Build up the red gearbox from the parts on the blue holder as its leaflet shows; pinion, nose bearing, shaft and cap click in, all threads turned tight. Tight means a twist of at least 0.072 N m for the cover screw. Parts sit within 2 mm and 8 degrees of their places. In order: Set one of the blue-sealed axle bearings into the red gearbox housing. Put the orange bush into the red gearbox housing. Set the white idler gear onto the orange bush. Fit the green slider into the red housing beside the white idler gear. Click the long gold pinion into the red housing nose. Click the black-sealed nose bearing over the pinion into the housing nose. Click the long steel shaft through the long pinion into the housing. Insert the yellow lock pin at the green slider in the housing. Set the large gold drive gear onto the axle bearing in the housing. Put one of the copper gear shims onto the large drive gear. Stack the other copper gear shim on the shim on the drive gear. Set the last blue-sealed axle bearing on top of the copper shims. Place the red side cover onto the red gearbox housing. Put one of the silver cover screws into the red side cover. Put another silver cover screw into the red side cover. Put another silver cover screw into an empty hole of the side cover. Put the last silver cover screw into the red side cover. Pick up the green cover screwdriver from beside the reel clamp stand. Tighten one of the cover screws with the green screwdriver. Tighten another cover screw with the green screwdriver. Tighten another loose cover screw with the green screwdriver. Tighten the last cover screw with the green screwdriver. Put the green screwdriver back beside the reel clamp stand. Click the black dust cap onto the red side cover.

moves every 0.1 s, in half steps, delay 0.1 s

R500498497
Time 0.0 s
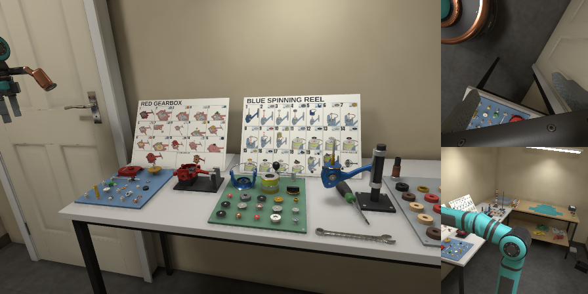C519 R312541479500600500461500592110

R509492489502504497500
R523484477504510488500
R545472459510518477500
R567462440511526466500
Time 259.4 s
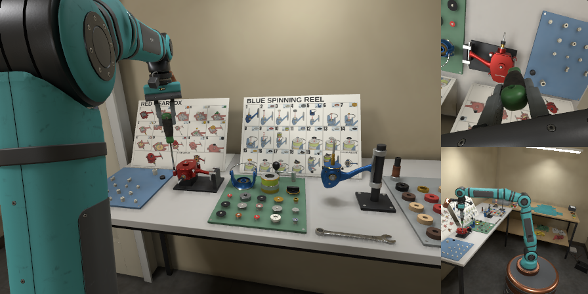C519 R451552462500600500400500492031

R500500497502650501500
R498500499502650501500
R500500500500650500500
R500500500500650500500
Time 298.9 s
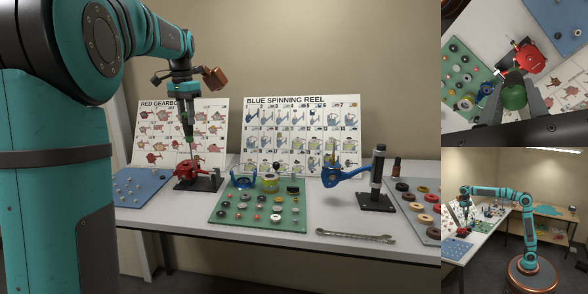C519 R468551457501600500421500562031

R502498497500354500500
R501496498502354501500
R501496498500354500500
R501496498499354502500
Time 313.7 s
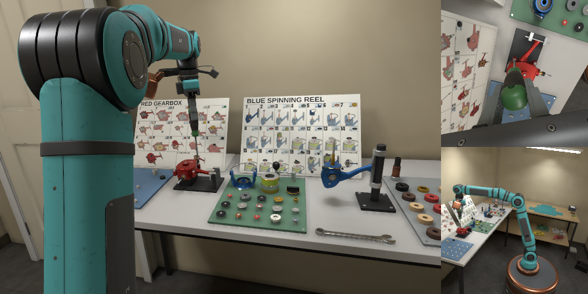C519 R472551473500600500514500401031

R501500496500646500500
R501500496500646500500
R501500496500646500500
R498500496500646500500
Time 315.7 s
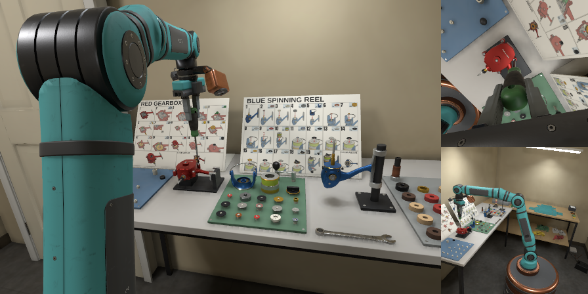C519 R471551473500600500567500574031

hold
hold
hold
hold
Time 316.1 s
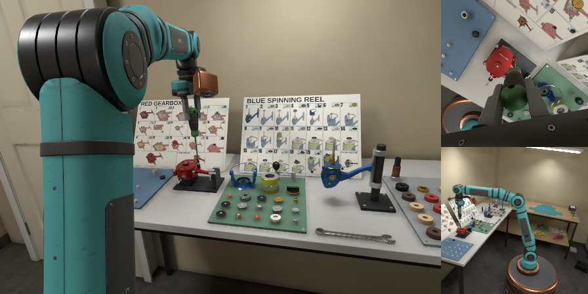C519 R471551473500600500582500557031

hold
R501494498
R501490498500492500500
R501490498500456500500
R500492497502412501500
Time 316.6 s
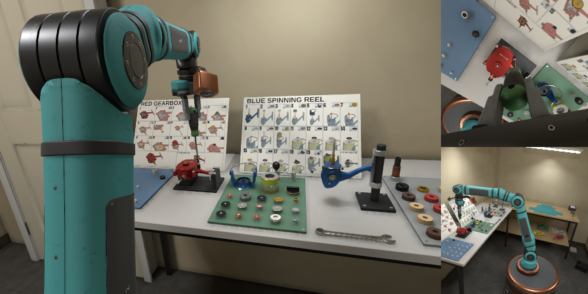C519 R471551473500600499581500558031

R501496496502378501500
R501496496500362500500
R501496496501358498500
R500496497501356498500
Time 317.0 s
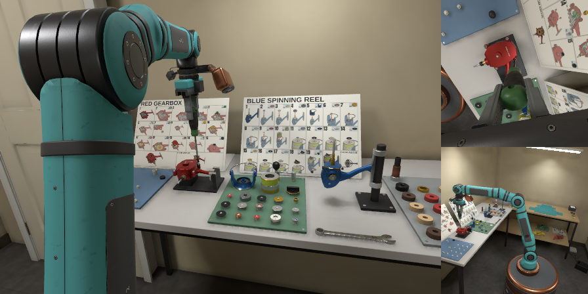C519 R471551473500600499530501595031

R500496497502356501500
R501498496502354501500
R501498496500354500500
R501498496500354500500
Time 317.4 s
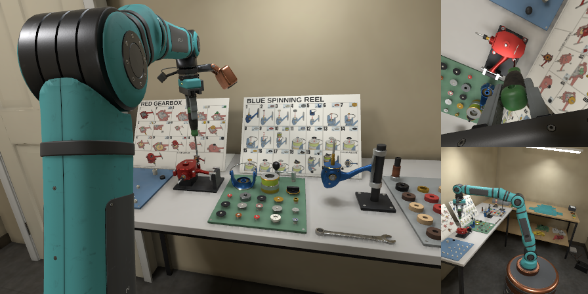C519 R471551473500600500452500588031

R501496496500354500500
R502496497502354501500
R502496497502356501500
R502496497502356501500
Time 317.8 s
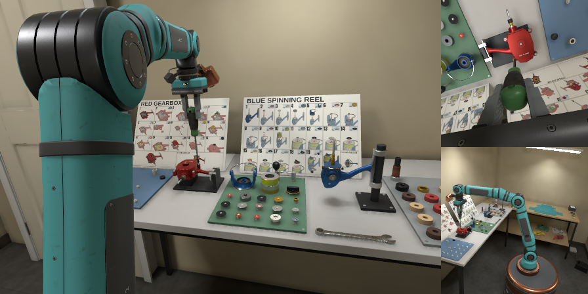C519 R471551473501600500404501526031

R502498497500354500500
R501498498500354500500
R501498498500354500500
R501496498499354502500
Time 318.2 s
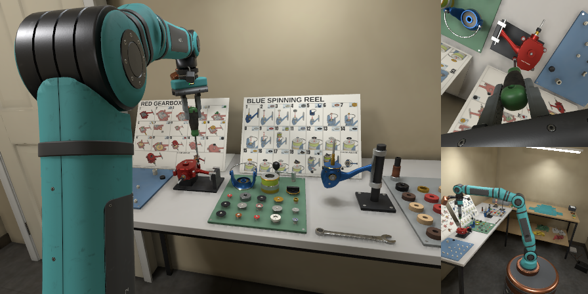C519 R471551473501600500414501449031

R503496500499354502500
R503496500499354502500
R503498500500356500500
R501496498500356500500
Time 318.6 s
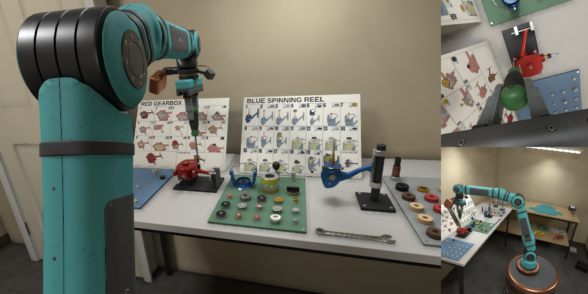C519 R472551473500600500477500403031

R501496498498354499500
R501496498498358499500
R501500498498390499500
R500504497
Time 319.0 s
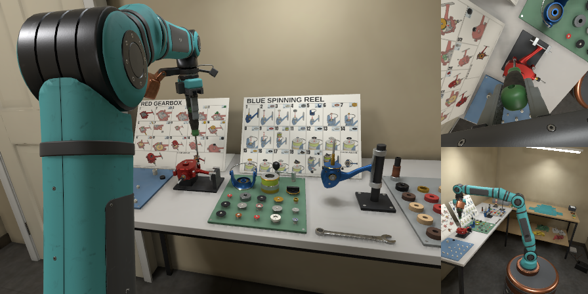C519 R472551473500600500553500415031

R500504497500506500500
R500502497500570500500
R502500497500614500500
R502500497500634500500
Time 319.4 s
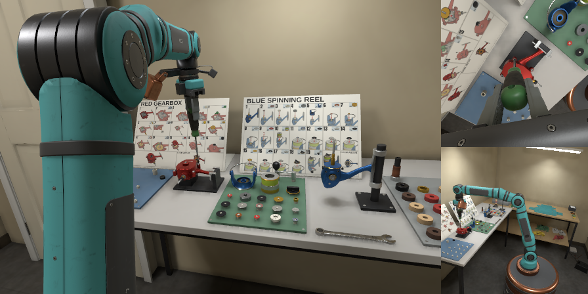C519 R472551473500600500549500413031

R501500496500642500500
R501500496500644500500
R501500496501646498500
R501500496500646500500
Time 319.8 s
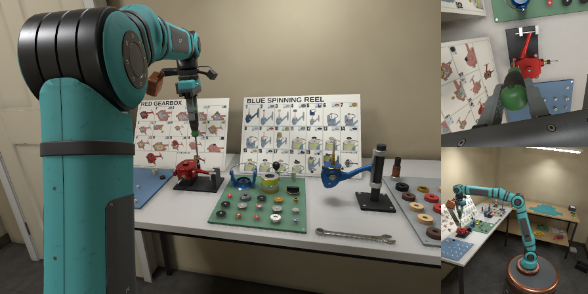C519 R472551473500600500474500403031

R500500497500646500500
R500500497500646500500
R498500496501646498500
R498500496501646498500
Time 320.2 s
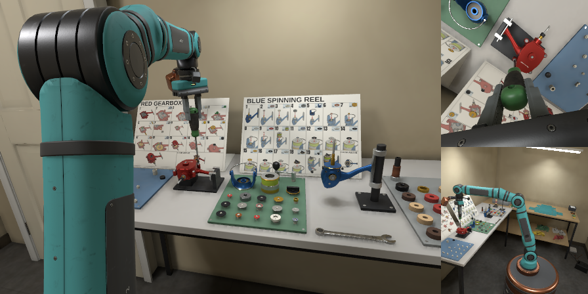C519 R472551473500600500412500452031

R498500496501646498500
R498500499500646500500
R498500499500646500500
R498500499500646500500
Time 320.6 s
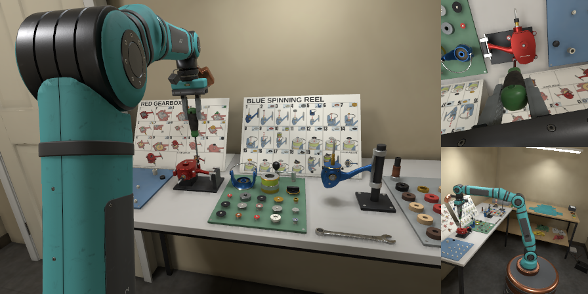C519 R471551473500600500405500530031

R498500499500646500500
R500500500500646500500
R500500500500646500500
R500500500500646500500
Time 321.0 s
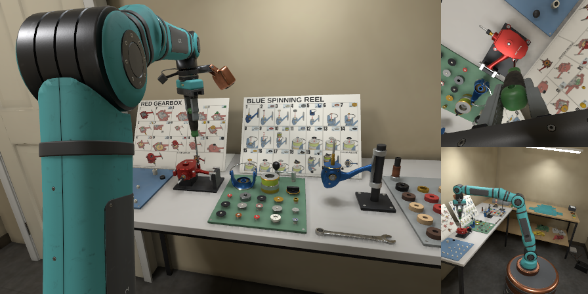C519 R471551473500600500455500589031

R500500500500646500500
R500500500500646500500
R501500498500646500500
R501500498500644500500
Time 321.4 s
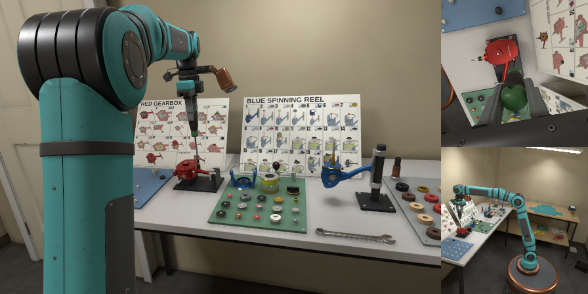C519 R471551473500600500534500594031

R501500498500618500500
R501500498500574500500
hold
hold
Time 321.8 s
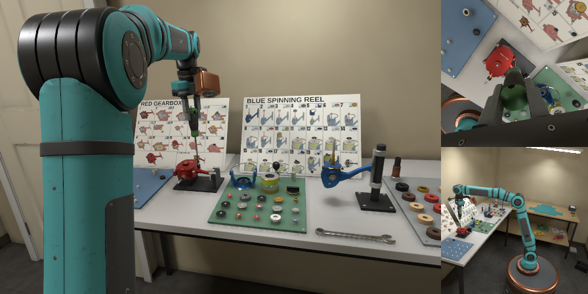C519 R471551473500600500581500559031

hold
hold
hold
R501494498
R501490498500492500500
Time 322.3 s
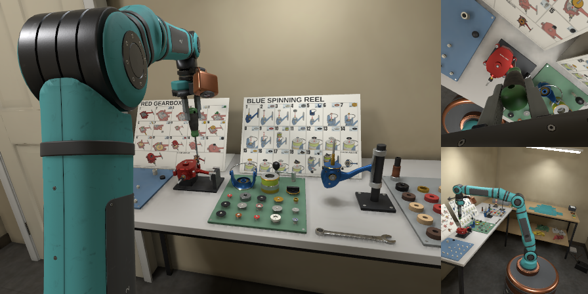C519 R471551473500600500583500556031

R500490497500456500500
R500492497500412500500
R500494497502378501500
R500496497502362501500
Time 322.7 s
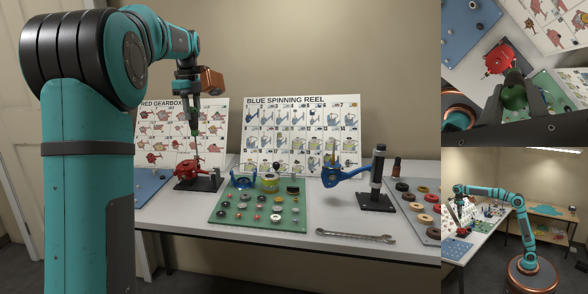C519 R471551473500600499564500577031

R501496496503358500500
R501496496501356498500
R501496496501356498500
R501498496500354500500
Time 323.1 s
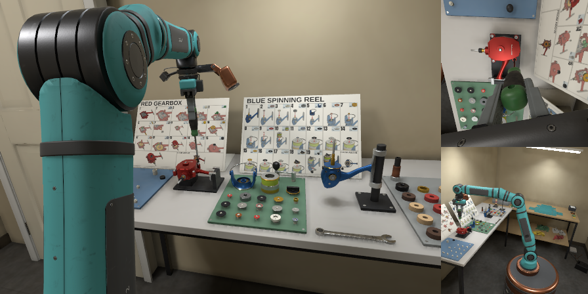C519 R471551473500600500491500600031

R501498496500354500500
R501498496502354501500
R502496497502354501500
R502496497502356501500
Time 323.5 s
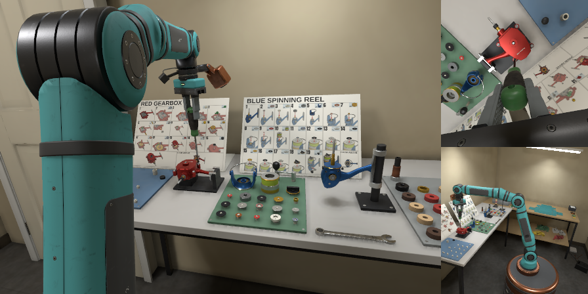C519 R471551473500600500422501562031

R502498497500356500500
R502498497500354500500
R501498498500354500500
R501496498500354500500
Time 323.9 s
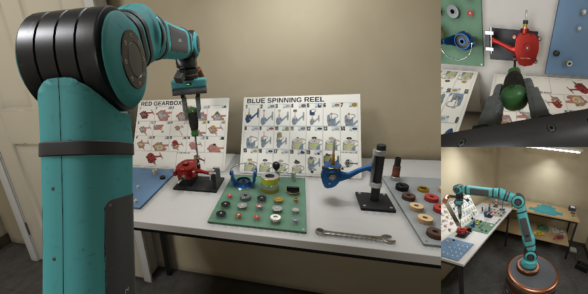C519 R471551473501600500400501497031

R501496498499354502500
R502496497499354502500
R503496500499354502500
R503498500500356500500
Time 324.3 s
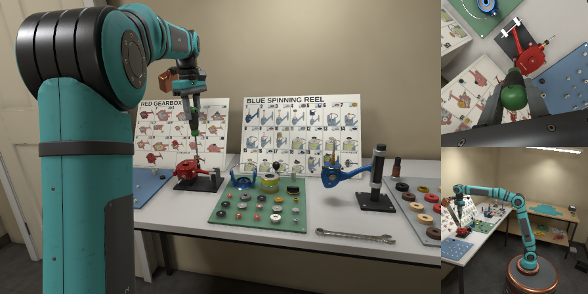C519 R472551473500600500441500419031

R501498498500356500500
R501498498500354500500
R501496498498354499500
R501496498498358499500
